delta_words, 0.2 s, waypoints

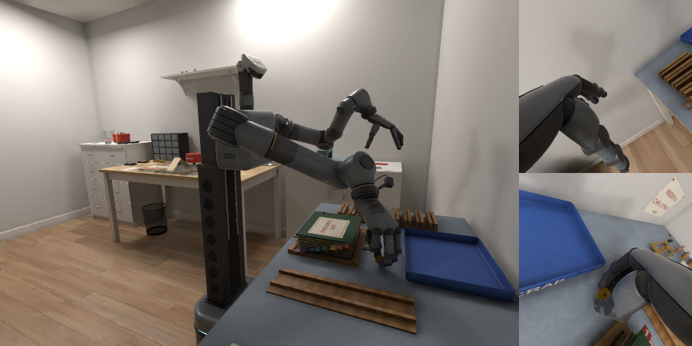R 278 321 579, 0 100 0, 12 0 -99, 18, tips 17 30 123, 25 63 125, 6 64 124, -13 40 59. L 504 116 1097, 0 100 0, -89 0 46, 96, tips 17 13 122, 29 -106 123, 6 -107 125, -18 -107 121. Base. Camera 348, -1 19 98, 100 3 0

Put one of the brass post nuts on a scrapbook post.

R left 1 up 34 away 7 ccw 2 close 15t500510497i500497500m500496499r500501498 L right 0 B500500500
